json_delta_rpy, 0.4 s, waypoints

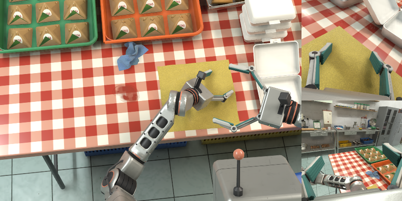R 515 4 1208, 43 90 -7, 87 -39 29, 144. L 745 -81 778, 48 -68 -55, -81 -58 0, 100. Camera -47 256 2469, 40 -4 -91, -11 -99 0

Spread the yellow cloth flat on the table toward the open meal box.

{"right": {"position": {"x": 0.4, "y": -0.1, "z": -0.4}}, "left": {"position": {"x": 0.0, "y": -2.9, "z": -3.0}, "rotation": {"roll": 0.0, "pitch": 0.0, "yaw": -0.1}}}
